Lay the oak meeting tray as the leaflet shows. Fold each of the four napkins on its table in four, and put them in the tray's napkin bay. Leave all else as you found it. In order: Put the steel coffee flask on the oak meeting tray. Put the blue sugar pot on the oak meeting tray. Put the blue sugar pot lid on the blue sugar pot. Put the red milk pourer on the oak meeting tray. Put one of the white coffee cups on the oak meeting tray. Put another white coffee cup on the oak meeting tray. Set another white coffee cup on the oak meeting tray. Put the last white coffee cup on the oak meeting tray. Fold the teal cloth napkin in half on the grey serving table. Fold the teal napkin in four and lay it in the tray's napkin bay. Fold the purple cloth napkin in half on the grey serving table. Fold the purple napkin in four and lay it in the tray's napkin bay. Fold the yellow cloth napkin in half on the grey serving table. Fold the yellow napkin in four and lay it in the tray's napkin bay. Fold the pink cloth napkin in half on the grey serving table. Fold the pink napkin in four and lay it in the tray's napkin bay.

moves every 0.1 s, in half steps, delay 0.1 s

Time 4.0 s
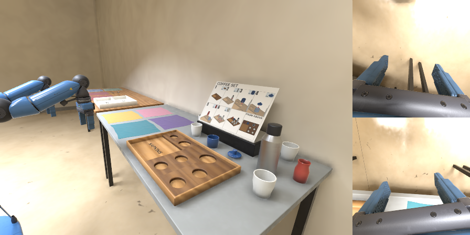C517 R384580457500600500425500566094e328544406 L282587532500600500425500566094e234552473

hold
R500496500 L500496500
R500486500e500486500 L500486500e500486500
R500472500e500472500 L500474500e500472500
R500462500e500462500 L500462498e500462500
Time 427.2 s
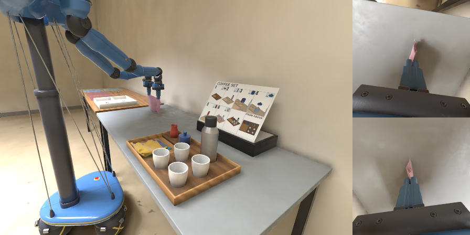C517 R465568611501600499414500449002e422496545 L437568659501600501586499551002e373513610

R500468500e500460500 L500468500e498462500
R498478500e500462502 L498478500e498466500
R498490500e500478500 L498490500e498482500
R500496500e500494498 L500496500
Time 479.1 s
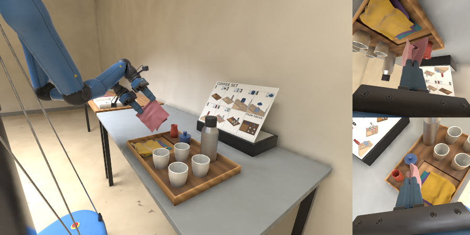C517 R474543466567573485479500402002e409525402 L457562469572568484522499598002e338533458

hold
hold
hold
hold
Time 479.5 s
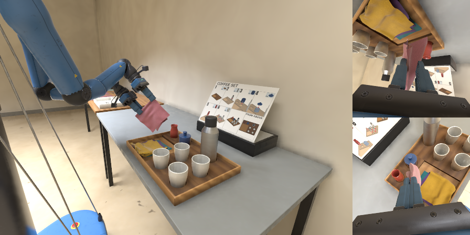C517 R474543466567573485479500402002e409525402 L457562469572568484522499598022e338533458

L502500500
L506500499499500496500
L510500498499500494500
L510502498498498492500
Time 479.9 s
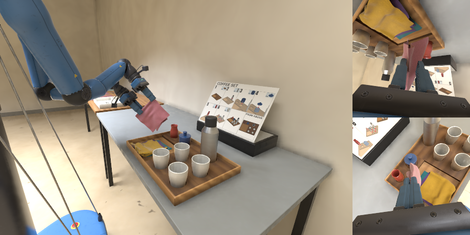C517 R474543466567573485479500402002e409525402 L458562469573567484522499598022e338533458

L512502497498500490500
L512504497498500490500
L512502497498500490500
L511502496498500490500
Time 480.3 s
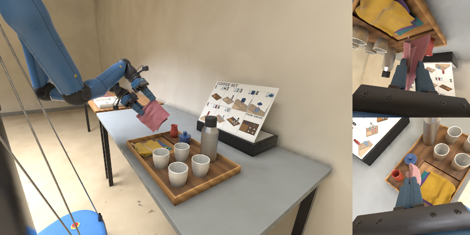C517 R474543466567573485479500402002e409525402 L460563469577561484521499598022e338533458

L512504497498500490500
L512502497498500490500
L510502498498500492500
L507502496499500494500
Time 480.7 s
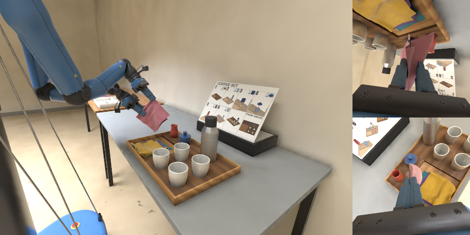C517 R474543466567573485479500402002e409525402 L463564468581555482521499598022e338533458

L506500499499500496500
L502500500500500498500
hold
hold
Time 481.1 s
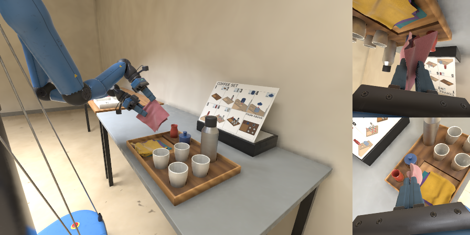C517 R474543466567573485479500402002e409525402 L464564468583553482521499598022e338533458

hold
hold
L500500500500500500490
hold
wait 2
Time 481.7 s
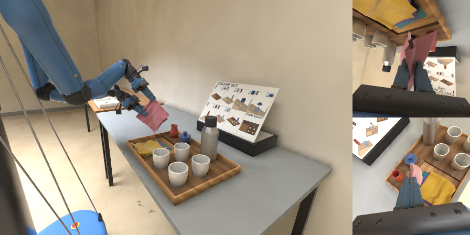C517 R474543466567573485479500402002e409525402 L464564468583553482521499598012e338533458

L500498500500500500494
L500498500500500500494
hold
hold
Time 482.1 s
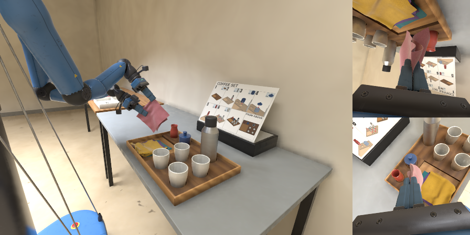C517 R474543466567573485479500402002e409525402 L464564468583553482521499598006e338533458

hold
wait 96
R503502495501504504500 L501500496503504503500
R506502489504508507500 L503500493504508507500
R509504486504512509500 L505500493504510509500
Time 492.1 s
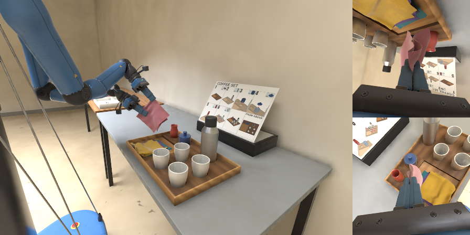C517 R474544465565574484477500403002e410525402 L464564467581555481523499597006e340533458

R509504486504512509500 L505500493504512509500
R511504483506514511500 L504500491506514511500
R513506483508514510500 L506500491506514511500
R514506481509514512500 L506500491507514513500
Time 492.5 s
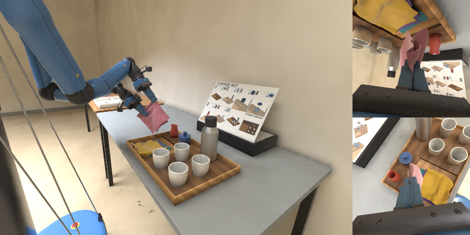C517 R476545461558580482467502406002e413524403 L465564466575562476533497594006e345533460

R512506479509516512500 L509500492509516512500
R514508479509518512500 L509500492509516514500
R516510480511518514500 L511500494511516514500
R516510480511518514500 L513500493513516514500
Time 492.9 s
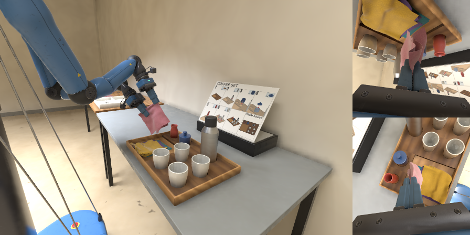C517 R479547457547586481455505411002e417524402 L467564464565571472544495590006e353532461

R516510478513518512500 L513502493513516514500
R516510478513518512500 L513502493513516514500
R516510478513518514500 L513500495513516514500
R516512480515516513500 L515500495515518513500
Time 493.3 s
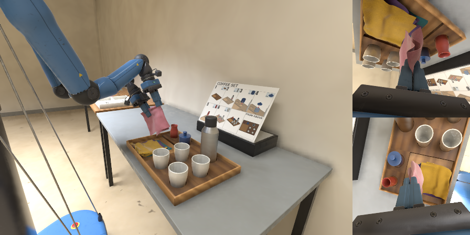C517 R483549452536592484443509419002e420524400 L470565462554580473556491583006e362530463

R519512482517516511500 L518500496515516513500
R519514482515518511500 L520502496515516511500
R517514482515516511500 L520502496514516509500
R517514484516516509500 L520502498516514509500
